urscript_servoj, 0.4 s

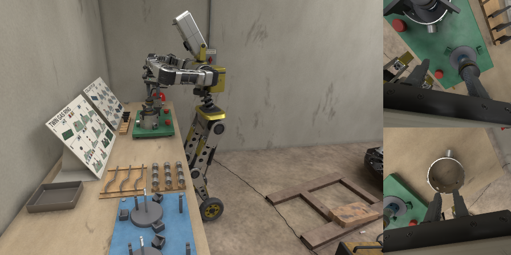R joints 109 79 -95 132 -78 98 -93, 306 -296 188, 0 0 -100, -56 -83 0, 24. L joints 97 22 -83 108 -81 97 -57, 365 30 198, 1 -1 -100, 58 -81 1, 71. Torso joints 426. Base. Camera 562 1429 571, -29 -87 -40, -95 31 1
servoj([1.9018, 1.3872, -1.6519, 2.3029, -1.3607, 1.7159, -1.6165]) # right
rq_move(200) # right
servoj([1.6922, 0.3845, -1.4433, 1.8923, -1.4139, 1.6910, -0.9936]) # left
rq_move(92) # left
set_torso([0.426])
set_base([0.000, 0.000, 0.0000])

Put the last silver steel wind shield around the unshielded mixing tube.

servoj([1.8314, 1.2965, -1.6885, 2.2672, -1.4309, 1.6323, -1.5349]) # right
rq_move(202) # right
servoj([1.6922, 0.7125, -1.3823, 2.1353, -1.3494, 1.7464, -1.0593]) # left
set_base([0.000, 0.000, -0.0002])
